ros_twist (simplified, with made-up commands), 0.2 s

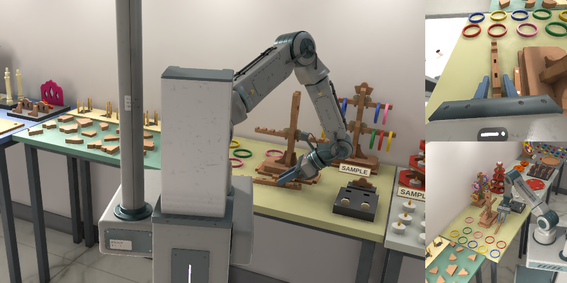R 403 -237 28, 15 75 -64, 98 -20 0, 31. Base. Camera -1018 -86 692, 93 6 -36, 8 -100 4

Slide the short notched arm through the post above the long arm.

twist: {linear: {x: 0.000, y: 0.000, z: -0.037}, angular: {x: 0.00, y: 0.00, z: 0.00}}
gripper: {position: 0.031}
cmd_vel: {linear: {x: 0.000, y: 0.000}, angular: {z: 0.00}}
